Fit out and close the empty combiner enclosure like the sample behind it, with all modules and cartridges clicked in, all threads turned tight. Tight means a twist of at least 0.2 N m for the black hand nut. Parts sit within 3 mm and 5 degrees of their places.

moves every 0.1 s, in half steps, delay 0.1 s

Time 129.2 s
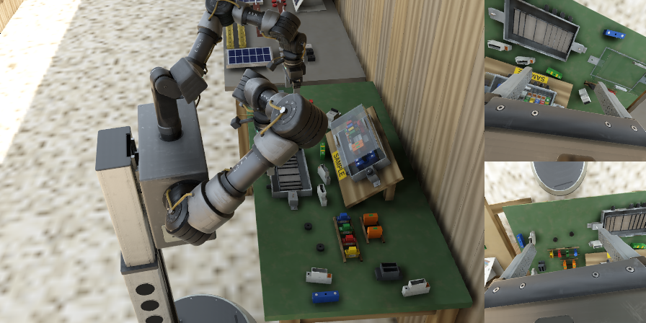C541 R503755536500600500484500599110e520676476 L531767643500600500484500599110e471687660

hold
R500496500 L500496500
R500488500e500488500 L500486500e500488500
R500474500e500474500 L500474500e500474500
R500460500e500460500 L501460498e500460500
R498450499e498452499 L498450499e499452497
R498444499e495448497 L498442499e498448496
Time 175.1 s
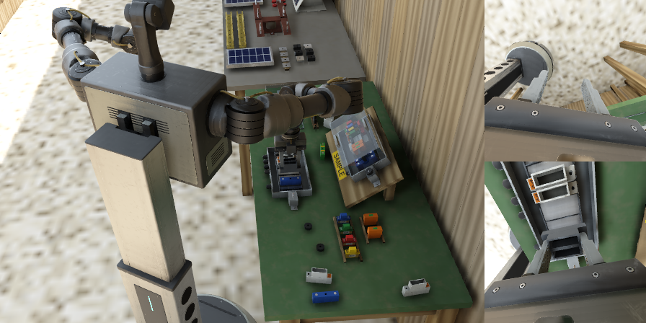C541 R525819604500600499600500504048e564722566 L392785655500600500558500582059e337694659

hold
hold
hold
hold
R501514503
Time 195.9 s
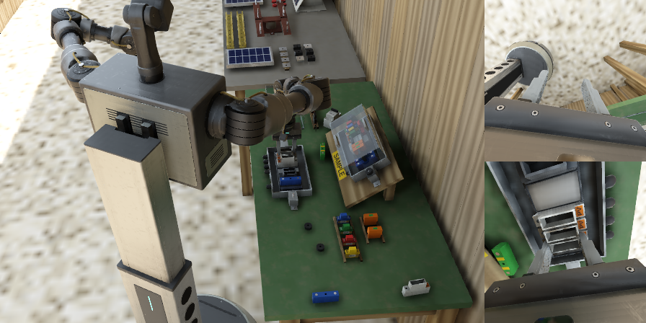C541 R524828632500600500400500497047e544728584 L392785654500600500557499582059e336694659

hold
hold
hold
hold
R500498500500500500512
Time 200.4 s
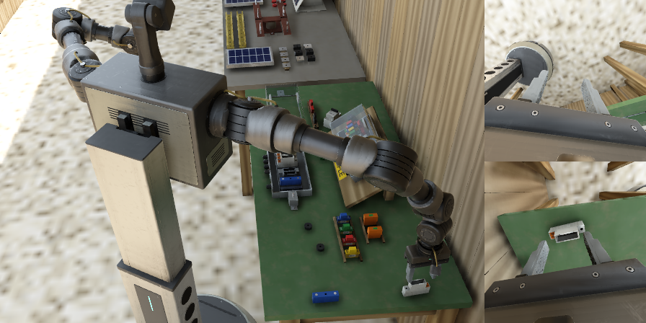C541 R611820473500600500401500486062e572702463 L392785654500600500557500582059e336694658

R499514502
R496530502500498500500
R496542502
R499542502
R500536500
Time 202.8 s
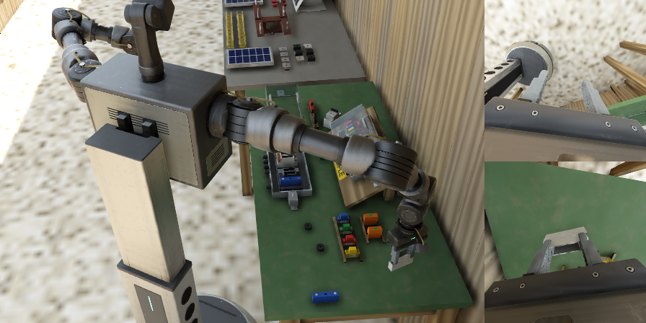C541 R600818493501600500410500457047e572701464 L392785654500600500557500582059e336694659

R438490619501440503500
R437490618500436500500
R435490620500432500500
R437488621500430500500
R440488620500428500500
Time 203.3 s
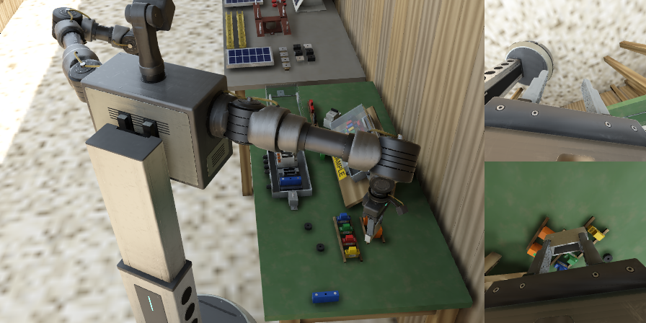C541 R585815522500600500444500417047e578706476 L392785654500600500557500582059e336694659

R437490621500426500500
R437490618499426502500
R438488619499426502500
R437488621500426500500e509518626
R437488621500426500500e503512629
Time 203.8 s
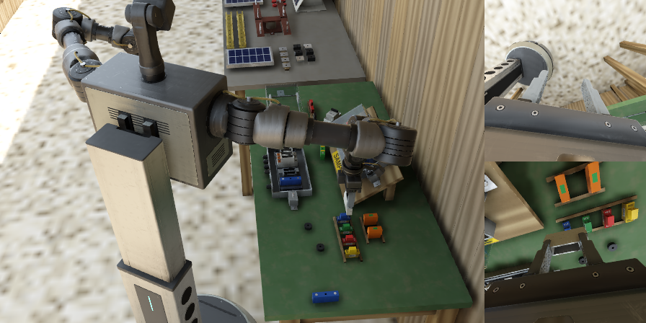C541 R570812552500600500504500400047e583713501 L392785654500600500557500582059e337694659

R438488619500426500500e494510632
R438490617500426500500e485512627
R437490618500428500500e476506631
R438488619500430500500e467500630
R439488618500434500500e459482632
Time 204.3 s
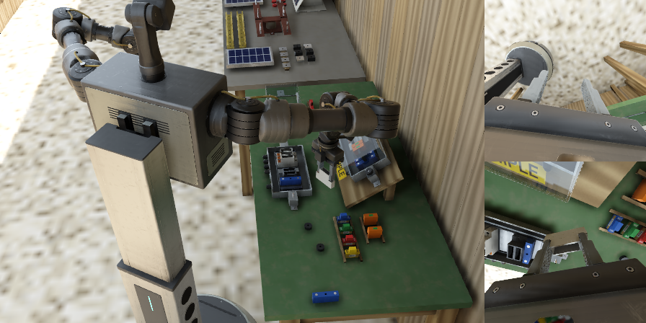C541 R554810581500600500563500422047e581716533 L392785654500600500557500582059e337694659

R438488619502434501500e451478625
R438488619502438501500e443480620
R438488617500442500500
R438488617501446498500
R439488618503450499500
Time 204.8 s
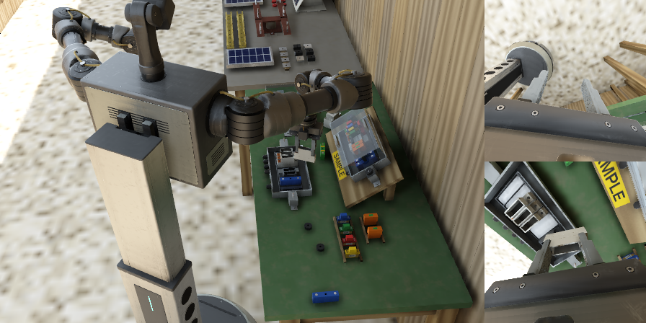C541 R539807611500600499594500467047e568712565 L392785654500600500557500582059e337694659

R441498614503456499500
R444508606500464500500
R461526575500476500500
R481538538501486498500
R498532508
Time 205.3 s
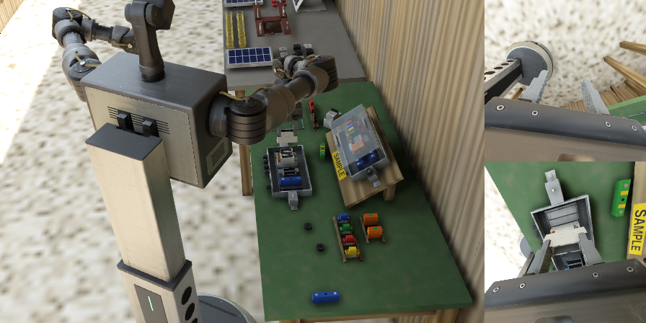C541 R525808637500600499600500501047e546713587 L392785655500600500557500582059e337694659

hold
hold
hold
hold
hold
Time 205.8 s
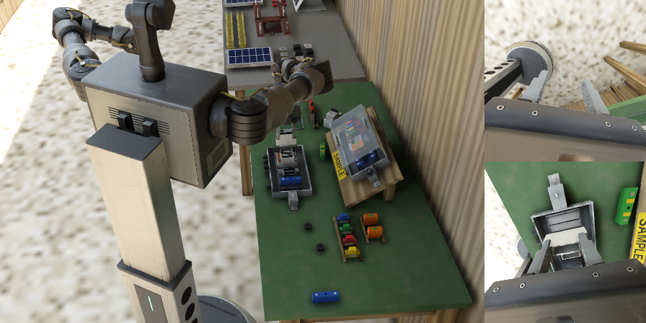C541 R524812638501600500600499504047e544715588 L392785654500600500558500582059e337694659

R499516497499500502500
R499534494
R499548494
R500550500
R500548500
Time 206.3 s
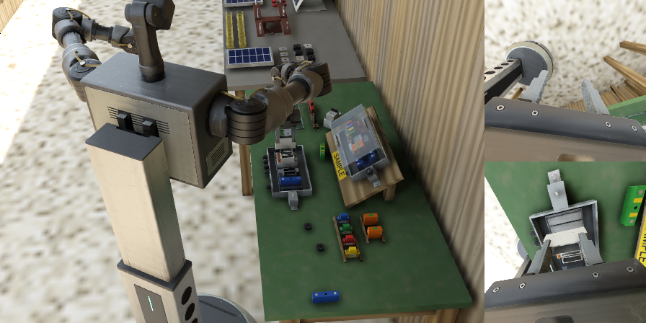C541 R524817638500600500600500504047e543719588 L392785654500600500557500582059e337694659

R500540500
R500528500
R500518500
R501510498
R500506496
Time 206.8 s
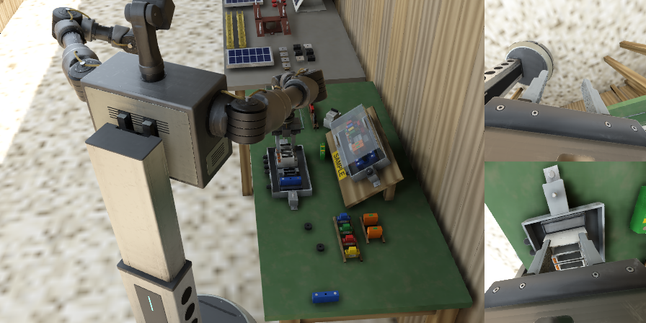C541 R524826638500600500600500504047e539725588 L392785654500600500557500582059e337694659

R501508498
R500510500
R499520502
R499530502
R499532502
